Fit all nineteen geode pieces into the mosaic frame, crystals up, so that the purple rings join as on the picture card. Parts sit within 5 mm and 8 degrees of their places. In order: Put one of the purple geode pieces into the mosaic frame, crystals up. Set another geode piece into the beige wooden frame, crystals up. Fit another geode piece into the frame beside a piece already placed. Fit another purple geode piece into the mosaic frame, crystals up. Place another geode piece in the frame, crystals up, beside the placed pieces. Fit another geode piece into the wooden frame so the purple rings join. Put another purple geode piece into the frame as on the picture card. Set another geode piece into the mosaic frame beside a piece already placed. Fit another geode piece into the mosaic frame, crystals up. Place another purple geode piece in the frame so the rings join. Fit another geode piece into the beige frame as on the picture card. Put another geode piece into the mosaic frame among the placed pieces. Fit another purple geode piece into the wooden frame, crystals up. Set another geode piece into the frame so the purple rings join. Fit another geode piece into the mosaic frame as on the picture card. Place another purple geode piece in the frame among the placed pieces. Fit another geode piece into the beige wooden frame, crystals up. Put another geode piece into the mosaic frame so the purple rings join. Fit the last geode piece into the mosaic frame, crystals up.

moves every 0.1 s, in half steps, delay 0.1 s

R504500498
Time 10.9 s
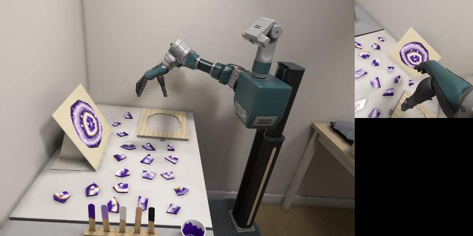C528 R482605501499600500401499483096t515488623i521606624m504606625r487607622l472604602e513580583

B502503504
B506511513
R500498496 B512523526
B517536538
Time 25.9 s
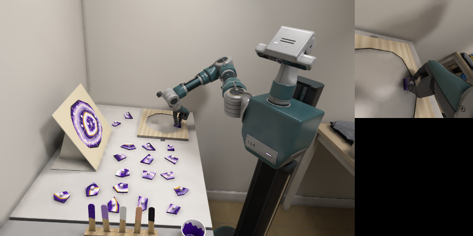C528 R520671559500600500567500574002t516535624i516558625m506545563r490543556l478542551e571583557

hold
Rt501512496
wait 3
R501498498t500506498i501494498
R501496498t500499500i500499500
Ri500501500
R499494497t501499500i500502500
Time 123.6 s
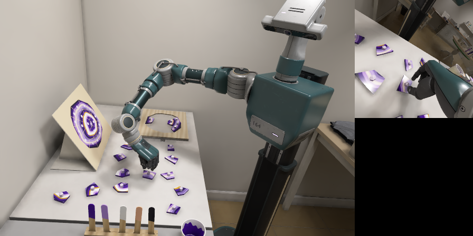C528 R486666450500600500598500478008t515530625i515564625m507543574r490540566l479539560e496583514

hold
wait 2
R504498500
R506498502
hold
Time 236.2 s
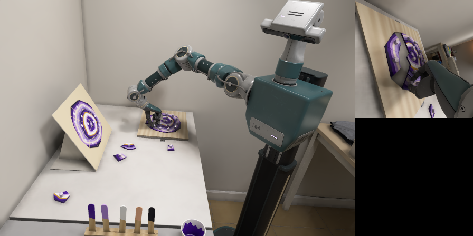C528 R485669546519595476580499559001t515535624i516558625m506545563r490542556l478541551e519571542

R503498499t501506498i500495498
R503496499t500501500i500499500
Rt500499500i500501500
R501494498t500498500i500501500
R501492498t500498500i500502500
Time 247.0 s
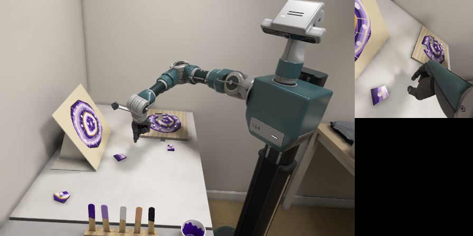C528 R466658486495599485503515599009t515530624i515564626m506544574r490540566l479540559e513593534

R447498404498450511500
R445498405497450512500
R442500406499452513500
R439500403497452515500
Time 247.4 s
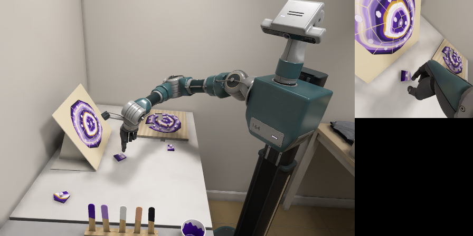C528 R454658466494598482467515593009t515530624i515564626m506544574r490540566l479540559e506606522

R434500403497450515500
R431500403497450515500
R429500404499452513500
R426500405497452515500
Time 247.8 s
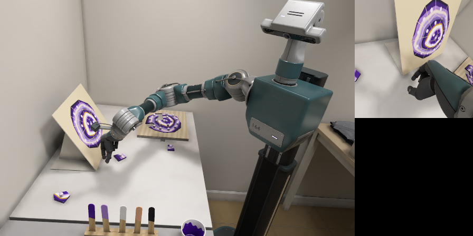C528 R439658445492597478436512576009t515530624i515564626m506544574r490540566l479540559e500611508

R423500405497452515500
R420502406497452515500
R419502408498454518500
R426508419497458515500
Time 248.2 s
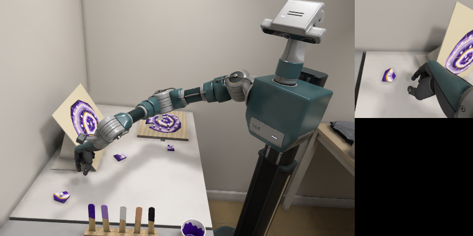C528 R424658427492596475415506552009t515530624i515564626m506544574r490540566l479540559e497612498

R438514434499466513500
R459524457498478511500
R477530476498488506500
R492530495
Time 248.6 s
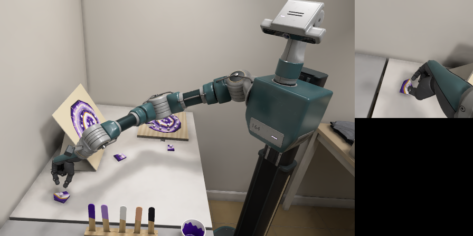C528 R412662414490596473405499532009t515530624i515564626m506544574r490540566l479540559e494613484

R500522500
R503512502499500502500
hold
hold
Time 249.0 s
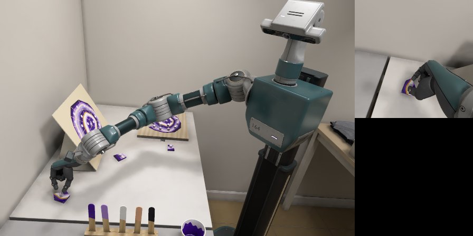C528 R411665414489596472405499531009t515530624i515564626m506544574r490540566l479540559e494614483

hold
R503510502
R503522502t500502500i500496500
R503528502t500504500i501494500
R503526499t500504500
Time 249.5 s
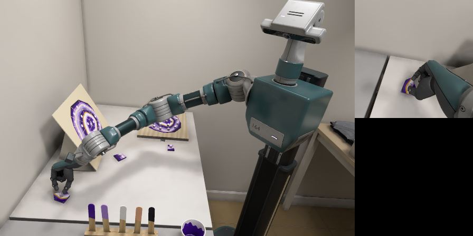C528 R411668414489595472405499531007t515531624i515562626m506544574r490540566l479540559e495615483

R503520499t500504500i501494500
R503512499t500504500i500494500
Rt500503499i500495498
R504502500t500508497i501491496m500500497r500501498l500500498
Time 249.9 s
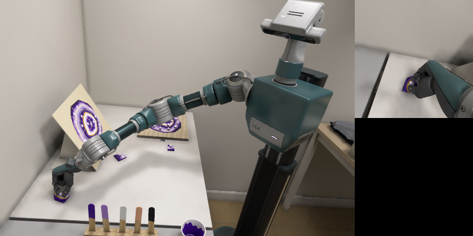C528 R411672414489595472405498531003t515534625i516558627m506544574r490540566l479540559e495616482

Rt501512496i502488495r500500497
Rm500500497l501500497
R504498500i502488496m500500497r500500497
R503480499m500500497r500500497l501501498
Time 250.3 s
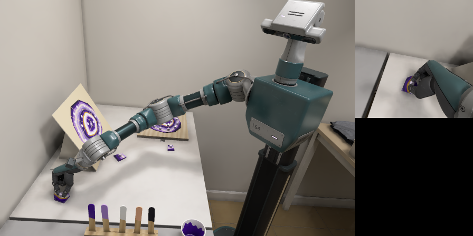C528 R411672414489595472405499531001t515535624i516557626m506544571r490540563l479540557e495616482

R504460500m500500497l500500498
R507436504t501512496m500500497r500500497l500500498
R515432514500504500500e497486524
R530446531500510500500m500500497r500501497l500501498
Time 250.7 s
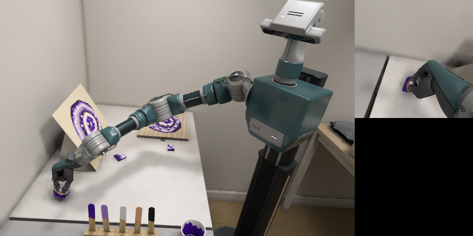C528 R412665415489596472405499531001t515535624i516557626m506544568r490540561l479540554e494614485

R550472551500518500500
R569488573500524500500m500500497r500501498l500501498
R580494590498530499500
R585498597498532499500
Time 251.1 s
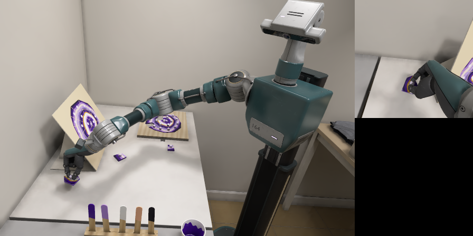C528 R423658427485595474411498545001t515535624i516557626m506545565r490541557l478541552e498612502

R585500597500532500500m500500498r500501499l500501499
R583500596501532498500
R580500597501534498500
R576500599501534498500r499501499
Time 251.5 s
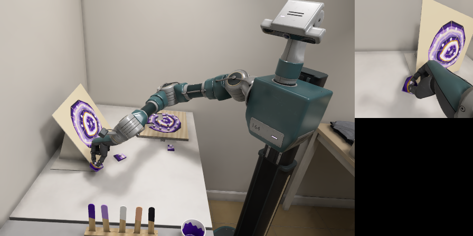C528 R440658448479595477423498564001t515535624i516557626m506545563r490542556l478542551e505606519

R575500598501534498500
R572500599501532498500
R570500598501532498500
R568500598500534500500
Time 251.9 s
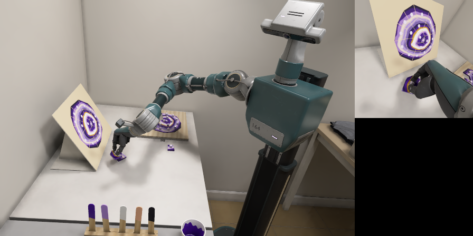C528 R454658469474595483440498580001t515535624i516557626m506545562r489542556l478542551e512594533

R563500598498534499500
R560500598499534497500
R559500597501534498500
R554500597501532498500
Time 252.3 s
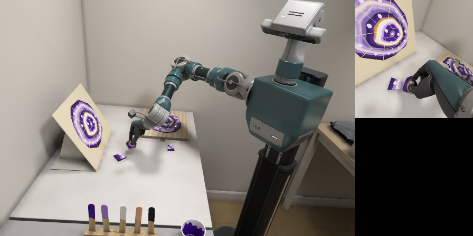C528 R467658489471595489461499592001t515535624i516557626m506545562r489542556l478542551e518576540

R551498595501532498500
R548498595501532498500
R545498596500532500500
R543498596500534500500
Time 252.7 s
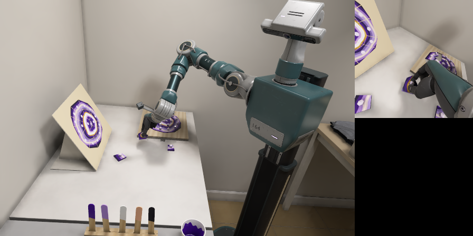C528 R477658510470595496484499599001t515535624i516557626m506545562r489542556l478542551e523559542

R540498597501534498500
R536500595501532498500
R534500595503532499500e523462501
R531498596503532499500e522470500
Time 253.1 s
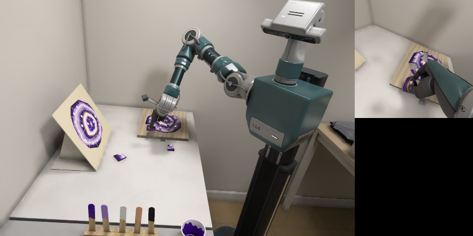C528 R484658531469595503507499600001t515535624i516557626m506545562r489542556l478542551e528548542

R526498596500532500500e518472497
R525498594500532500500e516478498
R522498595500532500500
R518498595501532498500
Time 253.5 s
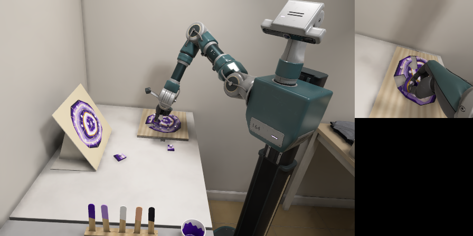C528 R490658551471595510531499595001t515535624i516557626m506545562r489542556l478542551e532543541

R514500592503532499500
R512506581502528501500
R510514566500522500500
R505524544500514500500
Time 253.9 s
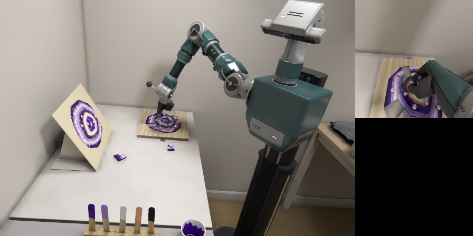C528 R492659570473595517550499586001t515535624i516557626m506545562r489542556l478542551e532543542

R504532524501508498500
R503530507
R503522499502502501500
hold
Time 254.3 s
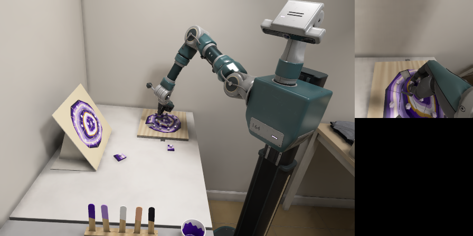C528 R493665575475595518555498584001t515535624i516557626m506545562r489542556l478542551e529549542

hold
R501498498
R501500498
hold
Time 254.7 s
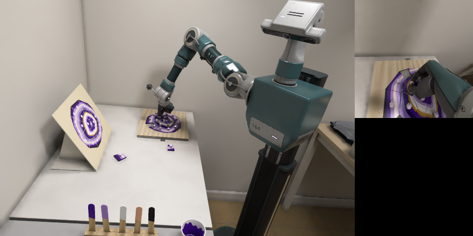C528 R493666575474595519555499583001t515535624i516557626m506545562r489542556l478542551e529549543

R501502498498502499500
R501506498498504499500
R501508498500504500500
R501510498
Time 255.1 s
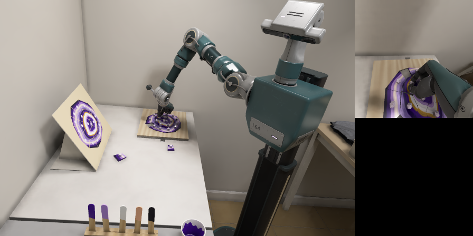C528 R492667575475595518557499582001t515535624i516557626m506545562r489542556l478542551e528550543

R502510497
R503508495
R502508497
R501506498
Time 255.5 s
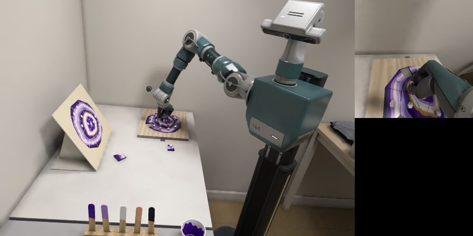C528 R493669575475595519557499582001t515535624i516557626m506545562r489542556l478542551e527552543

R501504498500502500500
R501498498500500500500
hold
hold
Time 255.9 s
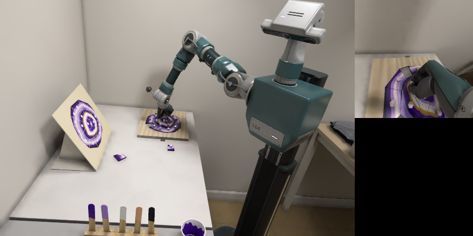C528 R492669575475595519557499582001t515535624i516557626m506545562r489542556l478542551e527552543

hold
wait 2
Rt501508498i502490497
R501496498t500503499i500497499
R501494498t500499500i500501500
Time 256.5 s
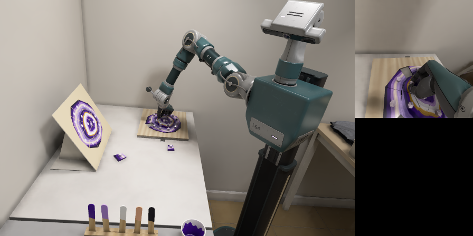C528 R493669575475595519557499582002t515535624i516557626m506545562r489542556l478542551e527552543

R501494498t500499500
Rt500498500i500502500
Rt500498500i499502500
Rt500496500i499504500
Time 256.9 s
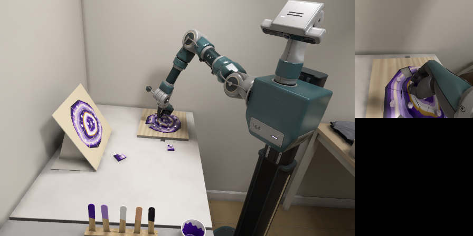C528 R492668575475595519557499582005t515532624i516559626m506545562r489542556l478542551e528552543

Rt500498500i499504500m500500502r500499502l500499501
Rm500499507r501497503l501498505
Rm500499505r500499506l500499503
R503490499m500498505r500499504l501498505
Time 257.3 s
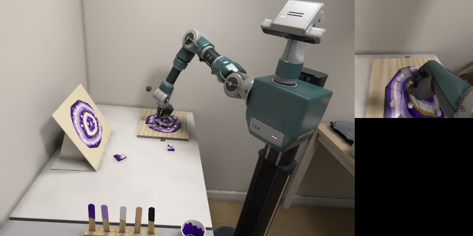C528 R492668575475595519557499582009t515530624i515563626m506544565r490541558l478541552e528552543

R501474498m500500505r500500503l501499504
R502458494500502500500m500500505r500500502
R503450488499506502500m500501504r500500502l501499502
R506454475496516502500r500500502l500500502
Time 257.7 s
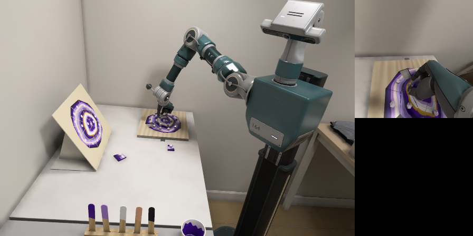C528 R493662574475595519558499581009t515530624i515564626m507543572r490540563l479539558e530546542

R512472455495532504500m500500502r500500502
R517490430492546505500r500500502
R520498410491558503500r500500502
R522500400488566504500
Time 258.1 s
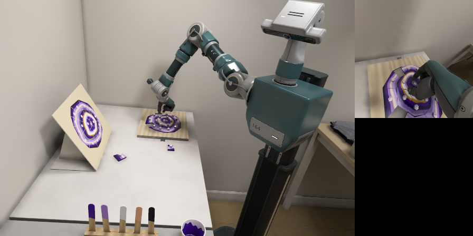C528 R495657564478595521577504564009t515530624i515564626m507543574r490540565l478539560e531545542

R523500398486568503500
R524500396484568502500
R524500396483568501500
R523500398483570501500
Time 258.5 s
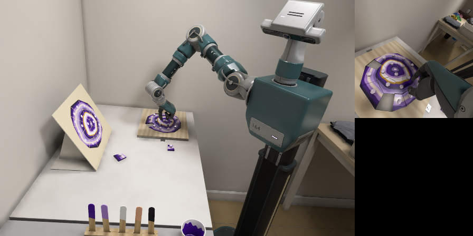C528 R500658542485597521597510520009t515530624i515564626m507543574r490540566l479539560e531549544

R524500399481570500500e505520510
R524500399479568499500
R523500401479566496500
R522502407481564497500
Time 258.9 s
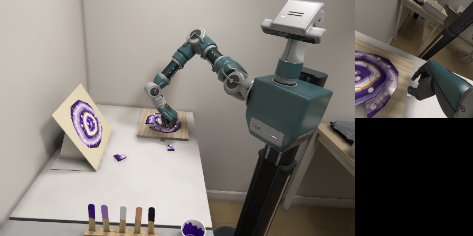C528 R506658521494599513595509471009t515530624i515564626m507543574r490540566l479539560e532551545

R521508416482558495500
R517518437485544497500
R510528459489528498500
R506530480494514498500
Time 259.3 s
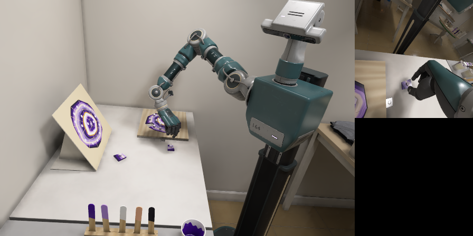C528 R510660506500600502579502438009t515530624i515564626m507543574r490540566l479539560e532553546

R503526492
R502518497
hold
hold
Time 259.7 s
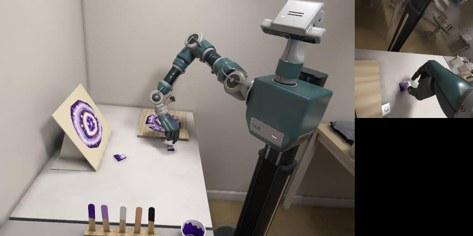C528 R510665504501600500576500435009t515530624i515564626m507543574r490540566l479539560e530556546

hold
R503510499
R504522500t501502500i501495499
R504530500t500504500i501493499
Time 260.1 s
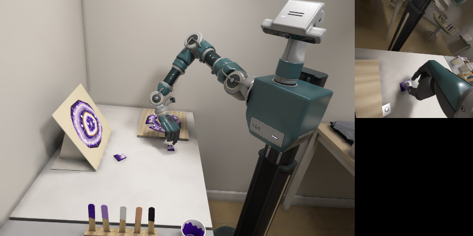C528 R510667504501600500576500435008t515530624i515563626m507543574r490540566l479539560e529557546

R503528499t500504500i501494500
R501520498t500504500i500496500
R501512498t500504500i500496500
Rt500503499i500496499
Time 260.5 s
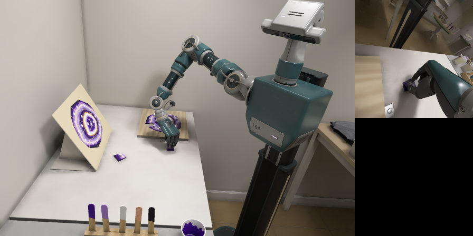C528 R510672504501600500576500435002t515533625i516558626m507543574r490540566l479539560e527560545

Rt501507498i502492497m500500498r500501498l500500498
Rt501512496i502488495m500500497r500500497l501500497
Rm500500497
R501496498t501513496m500500497r500500497l501501497
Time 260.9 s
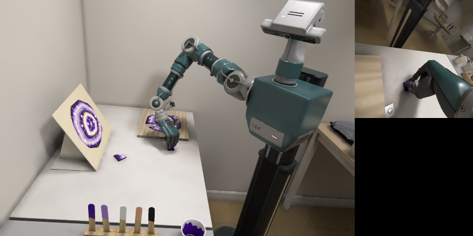C528 R510672504501600500576500435001t515534624i516557625m507543572r490540564l479539557e527560545

R501480498i502489496m500500497r500500497
R503460499500502500500m500500497l500500498
R502440501499504502500m500500497r500500497l500500498e532462506
R500434507500508500500e538458508
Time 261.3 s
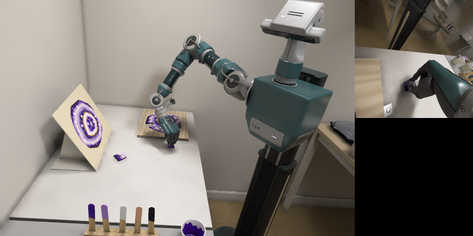C528 R510665504500600500575500434001t515534624i516557625m507543568r490540561l479540555e531555546

R496450521500522500500t502512496m500500497r500501497l500501498e536464507
R493474536500538500500e534472506
R490492553500552500500m500500497r500501498l500501498
R489498562500562500500
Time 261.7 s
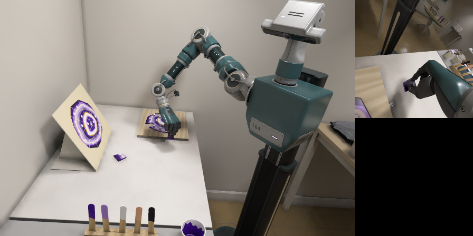C528 R509658511500600500557500418001t515534624i516557625m507543565r490541558l478541552e539548547

R486500567502568501500
R486500567502570501500m500501498r499501499l500501499
R487500568500570500500
R487500568500568500500e541504514
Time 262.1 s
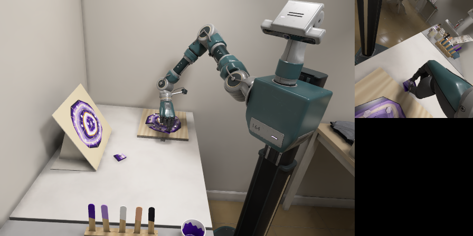C528 R505658525500600500510500400001t515534624i516557625m507544563r490542556l478542551e546545549

R487500565502568501500
R487498565502570501500
R488498566502570501500
R487500565499568502500
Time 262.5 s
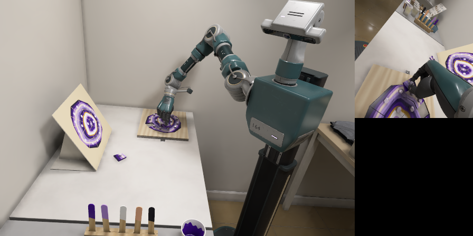C528 R502658540500600500460500408001t515534624i516557625m507545563r490542556l478542551e555545551

R487500565499568502500
R487500565500570500500
R487498565502570501500
R485498564502568501500
